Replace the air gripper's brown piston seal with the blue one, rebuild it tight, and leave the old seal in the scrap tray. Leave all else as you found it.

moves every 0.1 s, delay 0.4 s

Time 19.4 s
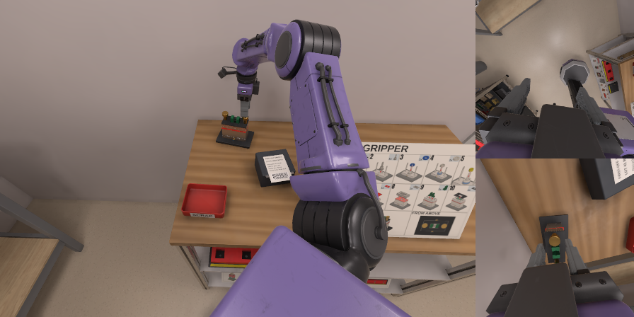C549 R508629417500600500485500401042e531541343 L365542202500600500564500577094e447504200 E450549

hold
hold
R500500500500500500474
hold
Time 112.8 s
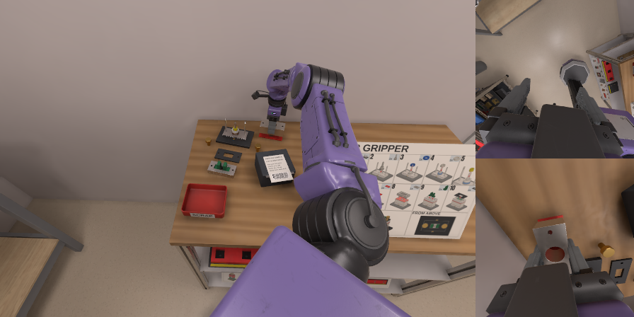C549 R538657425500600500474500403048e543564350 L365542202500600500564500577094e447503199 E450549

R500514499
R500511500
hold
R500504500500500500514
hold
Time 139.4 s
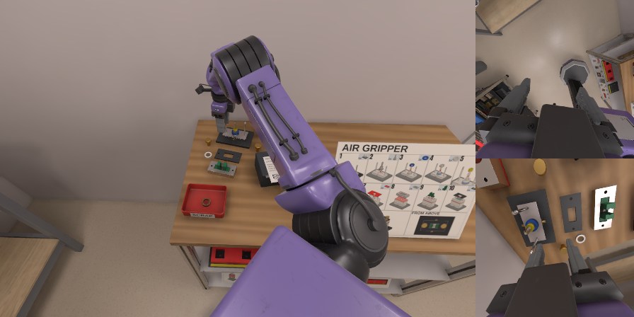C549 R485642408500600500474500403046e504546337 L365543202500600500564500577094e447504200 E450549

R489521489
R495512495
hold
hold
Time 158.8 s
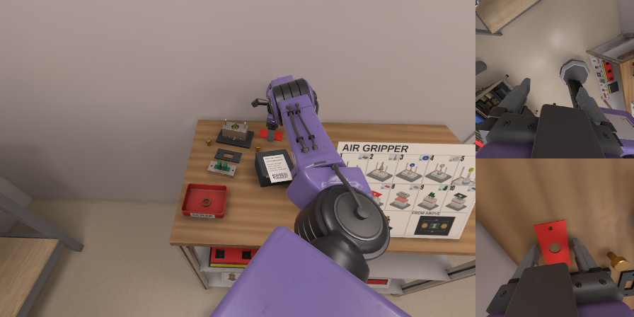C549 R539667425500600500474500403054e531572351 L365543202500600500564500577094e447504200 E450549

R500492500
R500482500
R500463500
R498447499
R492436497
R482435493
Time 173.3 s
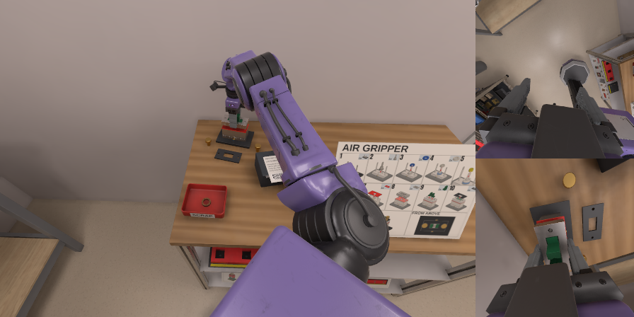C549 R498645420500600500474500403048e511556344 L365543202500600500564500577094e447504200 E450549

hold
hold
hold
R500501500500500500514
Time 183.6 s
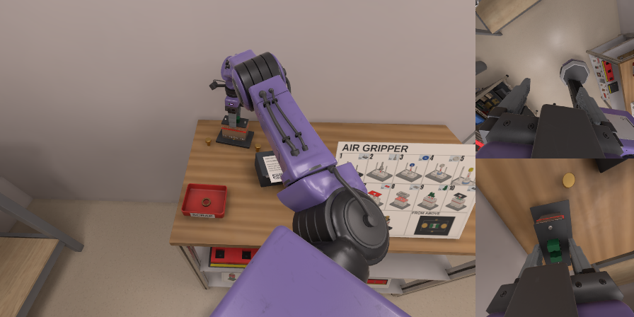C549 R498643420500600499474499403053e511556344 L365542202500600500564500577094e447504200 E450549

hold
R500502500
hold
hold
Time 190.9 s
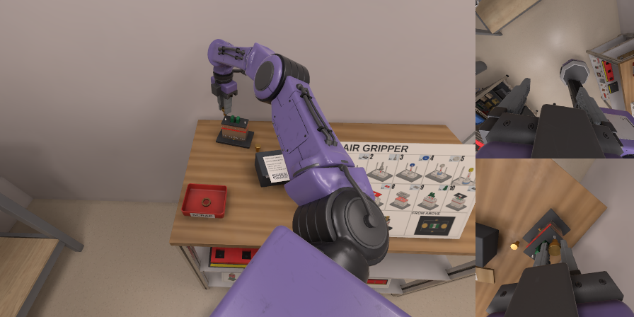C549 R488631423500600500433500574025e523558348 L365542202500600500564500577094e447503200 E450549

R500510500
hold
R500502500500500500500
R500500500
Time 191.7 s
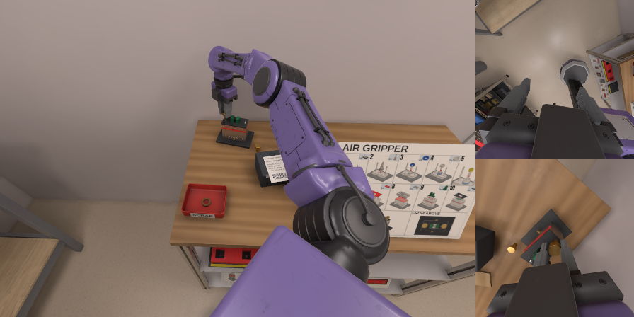C549 R488636423500600500433500574025e522561349 L365543202500600500564500577094e447504200 E450549

R499500499500570500500
R499500499500579500500
R499500500500582500500
R499500500500583500500
R499500500500583500500
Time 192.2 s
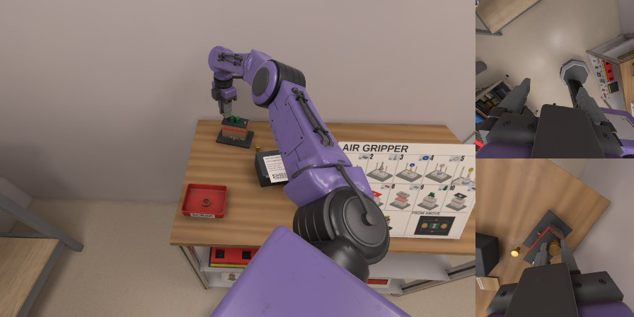C549 R488636423500600500448500586025e521561348 L365542202500600500564500577094e447504200 E450549

R500500500500583500500
R500500500500584500500
R500500500500584500500
R500500500500584500500
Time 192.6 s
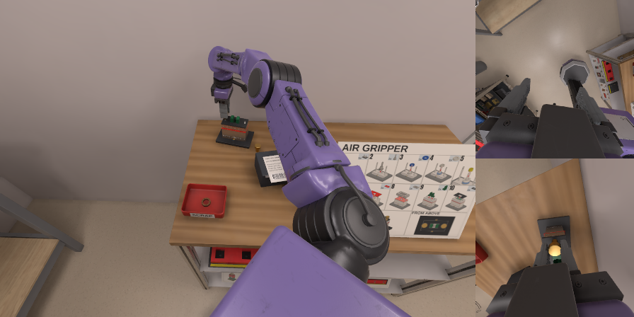C549 R488636423500600500531500595025e519559348 L365542202500600500564500577094e447504200 E450549

R500500500500583500500
R500500500500583500500
R500500500500583500500
R500500500500584500500
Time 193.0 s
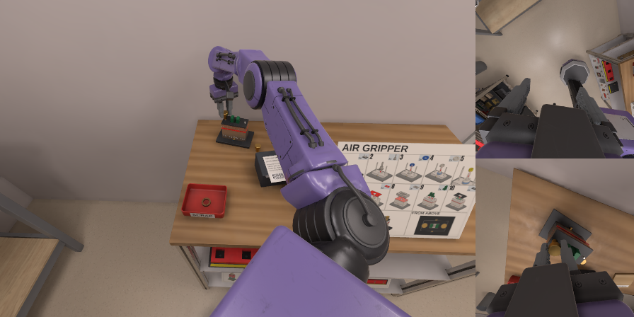C549 R488636422500600500594500535025e516558347 L365542202500600500564500577094e447504200 E450549

R500500500500584500500
R500500500500584500500
R500500500500575500500
R500500500500534500500
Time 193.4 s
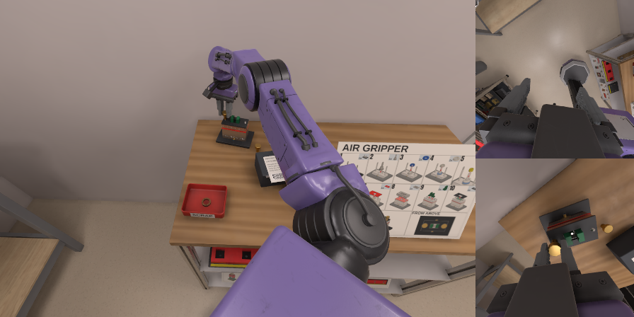C549 R488636422500600500586500449025e514558346 L365542202500600500564500577094e447504200 E450549

R500500500500486500517
R500500500500447500500
R501500500500427500500
R501500500500420500500
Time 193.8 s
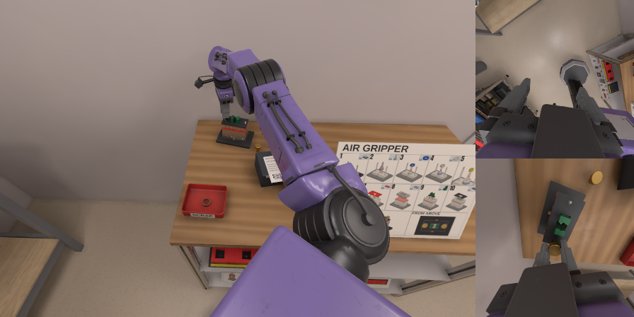C549 R488636422500600500515500401025e512559345 L365542202500600500564500577094e447504200 E450549

R500500500500418500500
R500499500500417500500
R500499500500416500500
R500499500500416500500
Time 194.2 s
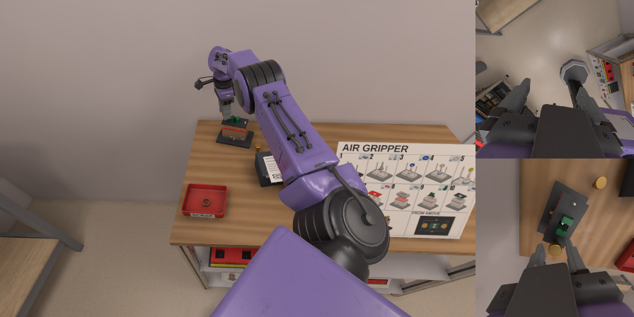C549 R488637423500600500544500410042e512559345 L365542202500600500564500577094e447504200 E450549

R500500499500416500500
R500500500500417500500
R500500500500417500500
R500500500500417500500
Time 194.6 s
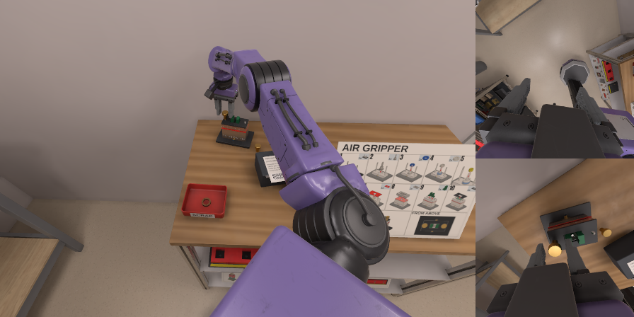C549 R488637423500600500597500477042e515559346 L365543202500600500564500577094e447504200 E450549

R500500500500416500500
R500500500500416500500
R500499500500425500474
R500499500500466500500
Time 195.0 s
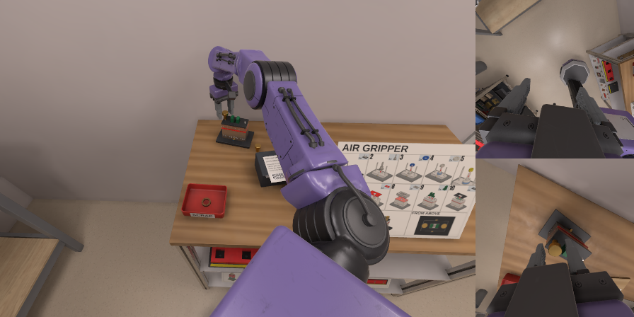C549 R488637423500600500579500562042e517559347 L365542202500600500564500577094e447504200 E450549

R500500500500515500500
R500500500500553500500
R500500500500573500500
R500500500500580500500
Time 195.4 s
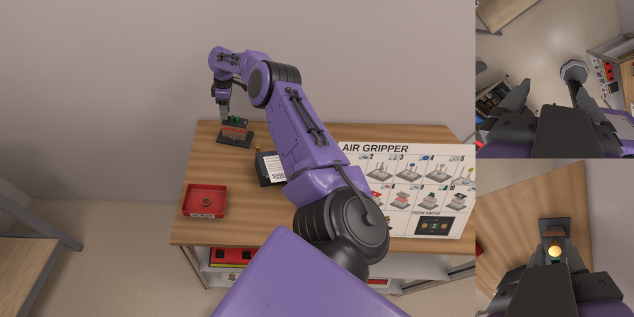C549 R488637423500600500502500600039e520560348 L365542202500600500564500577094e447504200 E450549

R500500500500583500500
R500500500500583500500
R500500500500583500500
R500500500500583500500
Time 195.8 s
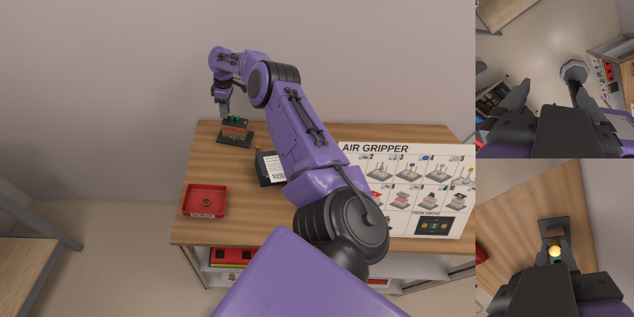C549 R488636423500600500532500595025e519560348 L365543202500600500564500577094e447504200 E450549

R500500500500584500500
R500500500500584500500
R500500500500584500500
R500500500500584500500
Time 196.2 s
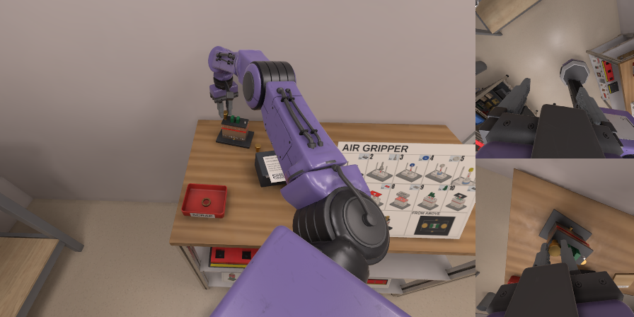C549 R488637423500600500593500536025e516559347 L365542202500600500564500577094e447504200 E450549

R500500500500583500500
R500500500500583500500
R500499500500579500500
R500499500500559500500
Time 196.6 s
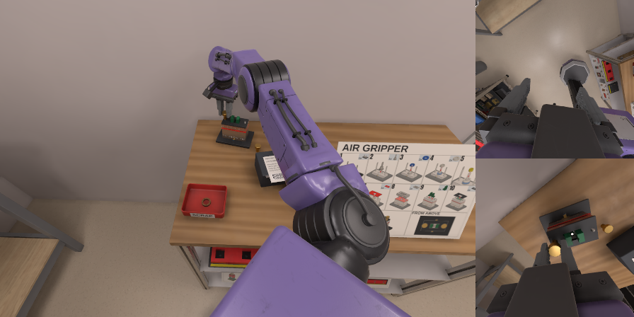C549 R488637423500600500586500449025e514559346 L365542202500600500564500577094e447504200 E450549

R500499500500535500500
hold
hold
hold
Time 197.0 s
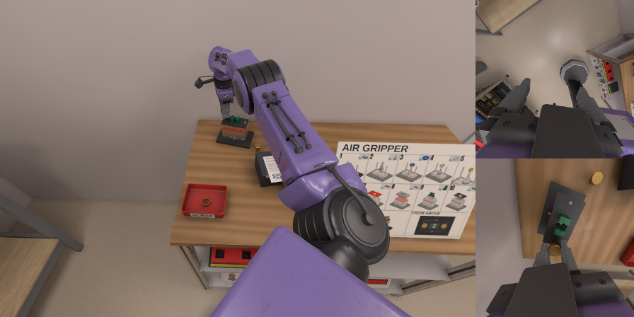C549 R488637423500600500515500401025e511559345 L365542202500600500564500577094e447504200 E450549

hold
R500499500500475500517
R500499500500450500500
R500499500500430500500
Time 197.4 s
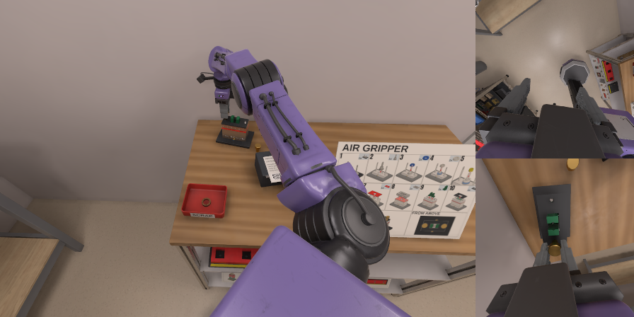C549 R488637423500600500485500401025e511559345 L365542202500600500564500577094e447504200 E450549

R500500499500421500500
R500501499500418500500
R500500499500417500500
R500500500500417500500
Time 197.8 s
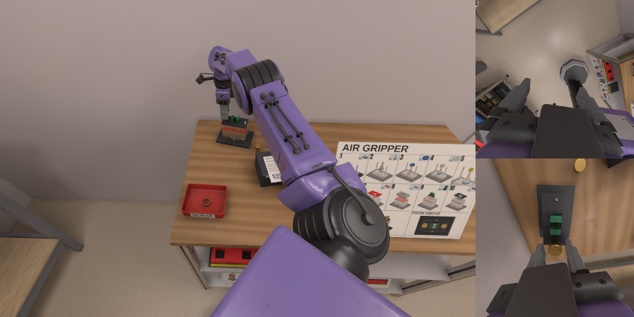C549 R488636423500600500504500400042e511559345 L365542202500600500564500577094e447504200 E450549

R500500500500417500500
R500500500500417500500
R500500500500416500500
R500499500500416500500
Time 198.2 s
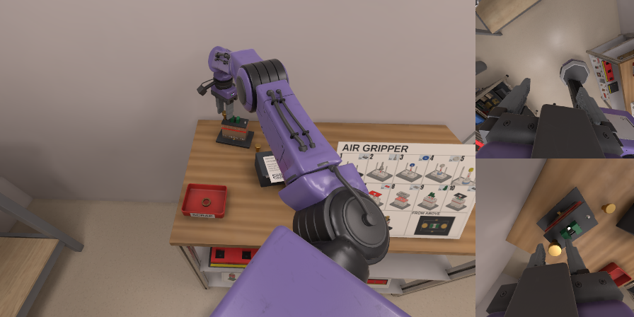C549 R488637422500600500578500438042e513558346 L365542202500600500564500577094e447504200 E450549

R500499500500416500500
R500500500500417500500
R500500500500417500500
R500500500500417500500
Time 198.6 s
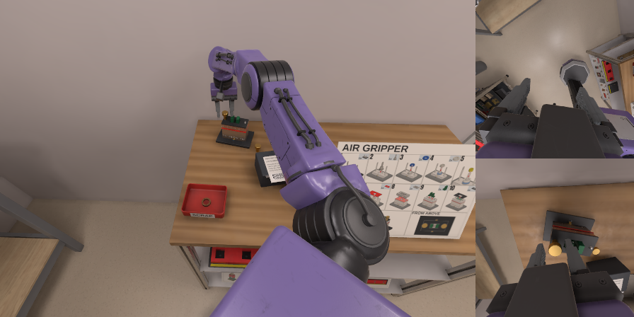C549 R488637422500600500598500522042e516559347 L365542202500600500564500577094e447504200 E450549

R500500500500425500474
R500500500500466500500
R500500500500514500500
R501500500500553500500
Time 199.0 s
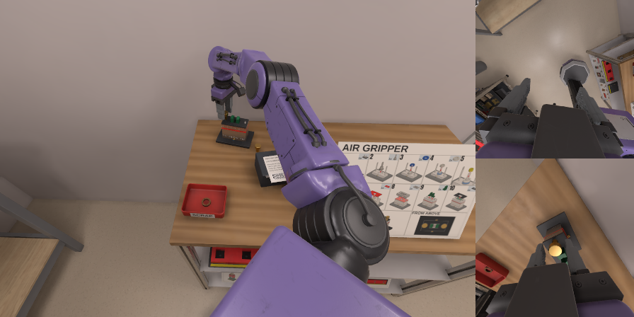C549 R488636422500600500544500590042e518559347 L365542202500600500564500577094e447504200 E450549

R501500500500573499500
R500500500500580499500
R500500500500583499500
R500500499500583500500
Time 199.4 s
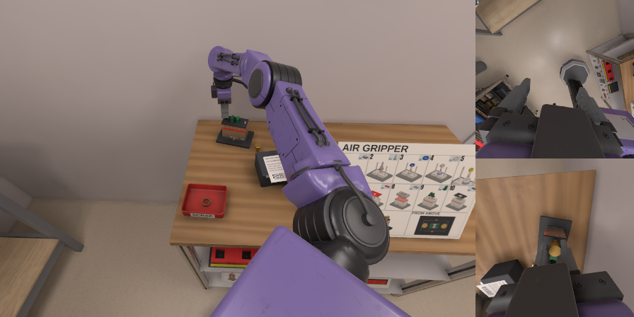C549 R488636423500600500496500600024e520560348 L365543202500600500564500577094e447504200 E450549

R500500499500583500500
R500500499500583500500
R500500499500584499500
R500500499500584499500
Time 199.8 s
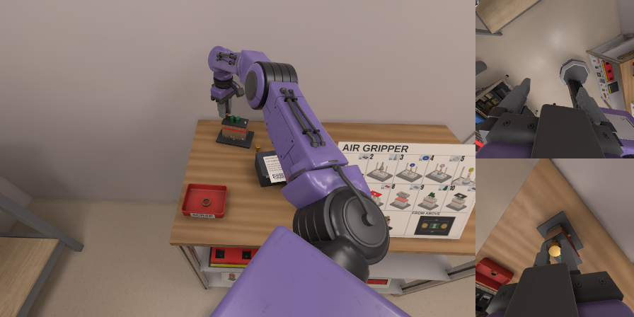C549 R488636423500600500569500572024e517559347 L365543202500600500564500577094e447503200 E450549

R500500499500584500500
R500500499500583500500
R500500499500583500500
R500500499499584500500
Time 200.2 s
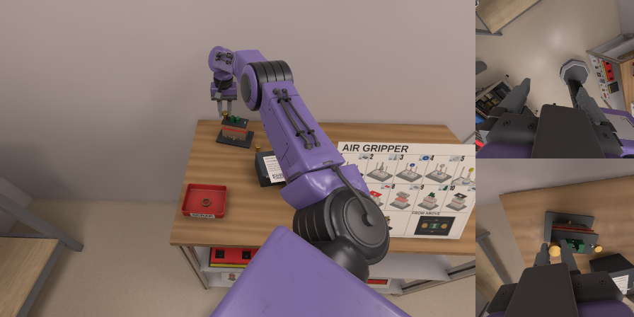C549 R488637423500600500600500492024e515559346 L365542202500600500564500577094e447503200 E450549

R499499499499576500500
R499499499500534500500
R499499500500485500518
R499499500500446500500
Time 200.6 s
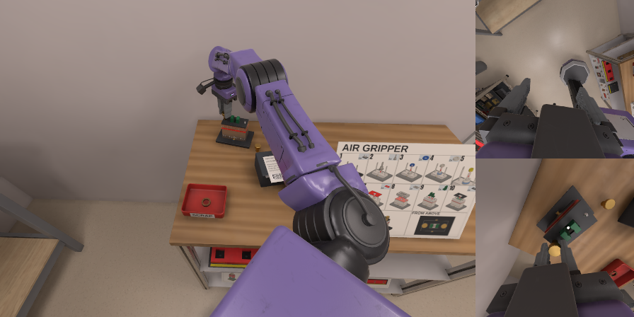C549 R488637423500600500556500417024e512558345 L365542202500600500564500577094e447504200 E450549

R500499500500427500500
R501500500500420500500
R501500500500418500500
R500500500500417500500
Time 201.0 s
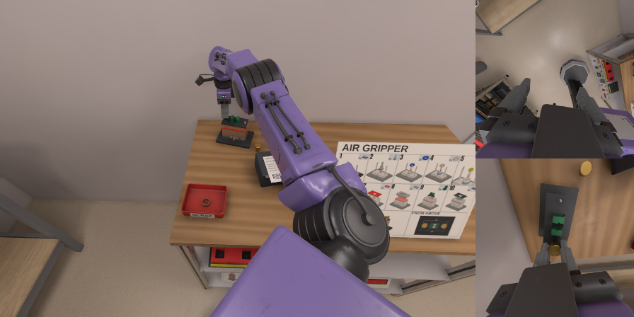C549 R488637422500600500509500400033e511558345 L365542202500600500564500577094e447504200 E450549

R500500500500417500500
R500500499500416500500
R500499499500416500500
R500500499500416500500
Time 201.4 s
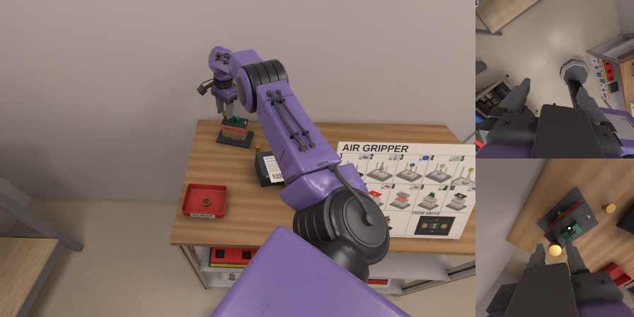C549 R488636423500600500578500437042e513559346 L365543202500600500564500577094e447504200 E450549

R500499500500417500500
R500500500500417500500
R500500500500417500500
R500500500500417500500
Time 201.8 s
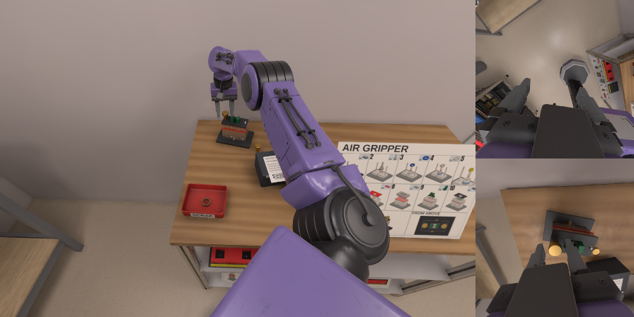C549 R488637422500600500598500522042e516559347 L365543202500600500564500577094e447503200 E450549

R500500500500425500474
R500500500500466500500
R500500500500514500500
R500500500500553500500
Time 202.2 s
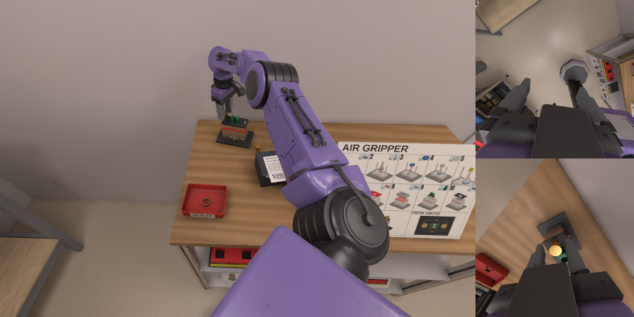C549 R488636422500600500544500590042e518559347 L365542202500600500564500577094e447503200 E450549

R500500500500573500500
R500500500500580500500
R500500500500583500500
R500500500500583499500
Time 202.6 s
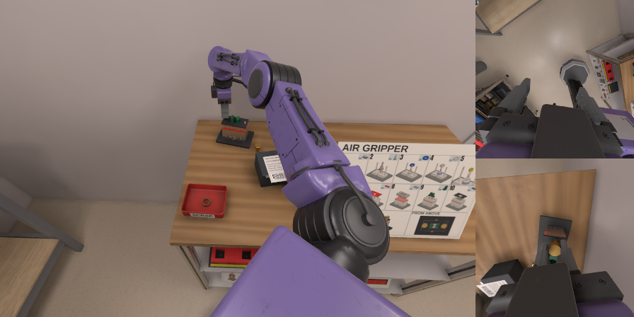C549 R488636422500600500496500600025e519560348 L365542202500600500564500577094e447504200 E450549

R500500500500583499500
R500500500500583499500
R500500500500584499500
R500500500500584499500
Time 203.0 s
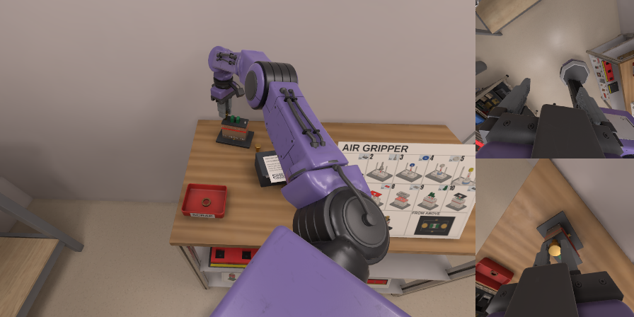C549 R488637423500600500569500572025e517559347 L365542202500600500564500577094e447504200 E450549

R500500500500584499500
R500500500500583499500
R500500500500583499500
R500499500500583499500
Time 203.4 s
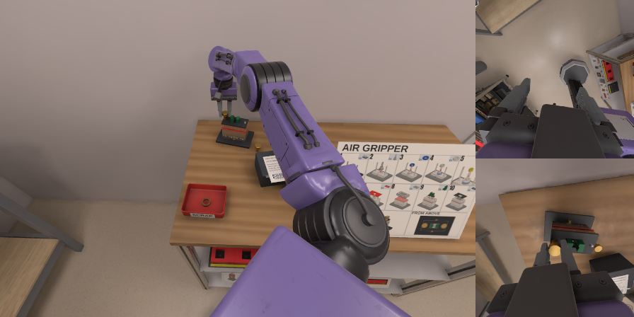C549 R488637423500600500600500492025e515559346 L365542202500600500564500577094e447504200 E450549

R500499500500580500500
R500499500500559500500
R500499500500535500500
hold
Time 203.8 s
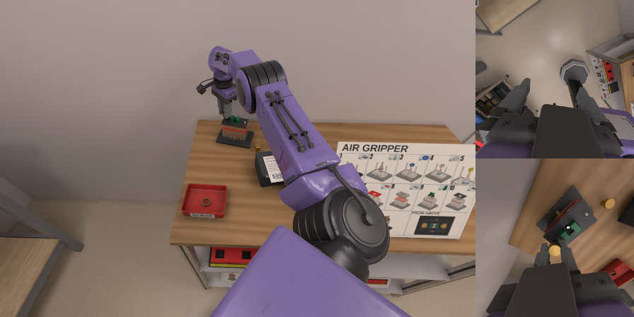C549 R488637423500600500556500417025e512559346 L365542202500600500564500577094e447504200 E450549

hold
hold
hold
R500499500500475500517
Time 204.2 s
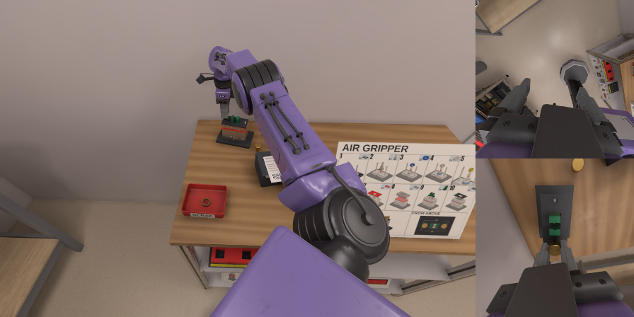C549 R488637423500600500489500401025e511559345 L365542202500600500564500577094e447504200 E450549

R500499500500450500500
R500500499500430500500
R500500499500421500500
R500501500500418500500
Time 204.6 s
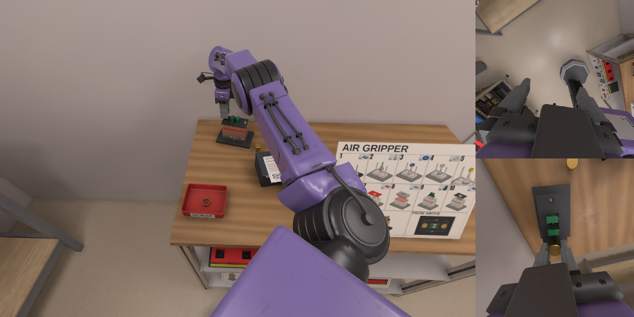C549 R488637423500600500485500401025e511559345 L365542202500600500564500577094e447504200 E450549

R500500500500417500500
R500500500500417500500
R500500500500417500500
R500500500500417500500
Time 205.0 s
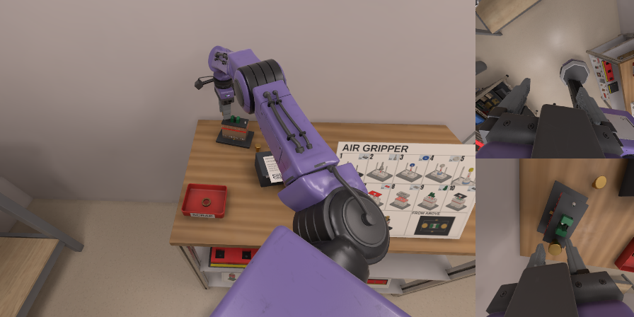C549 R488636422500600500543500410042e512559345 L365543202500600500564500577094e447504200 E450549

R500499500500416500500
R501499500500416500500
R500500499500416500500
R500500499500417500500
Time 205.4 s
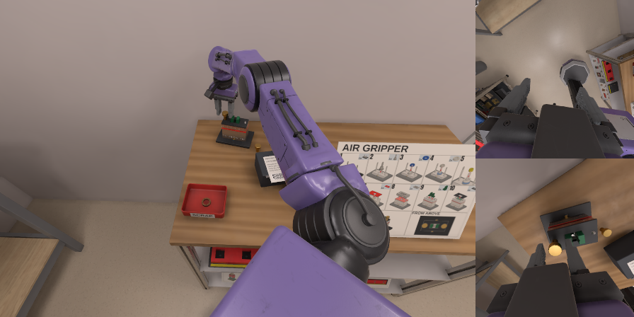C549 R488637423500600500597500477042e515559346 L365543202500600500564500577094e447504200 E450549

R500500500500417500500
R500499500500417500500
R500500500500425500474
R500500500500466500500
